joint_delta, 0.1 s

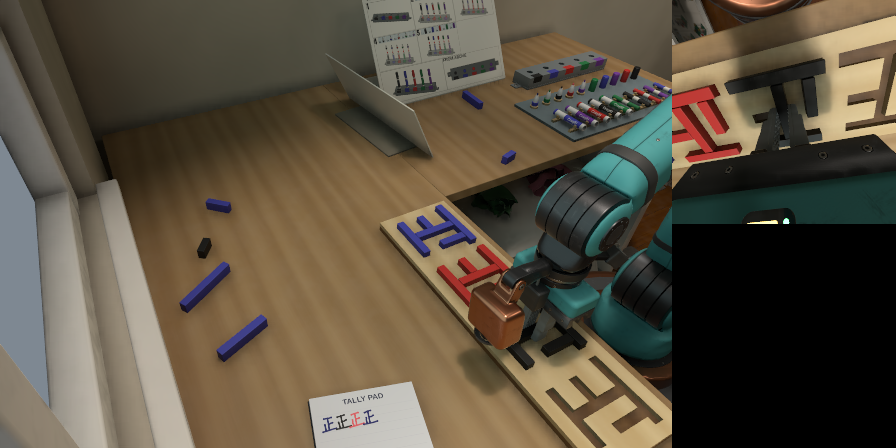R joints -75 -10 123 0 67 6, 181 448 35, 0 0 -100, -94 35 0, 13. Base. Camera 92 987 644, 51 -56 -66, -74 -67 -1

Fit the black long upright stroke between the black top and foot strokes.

R500500500500500500517 B500500500
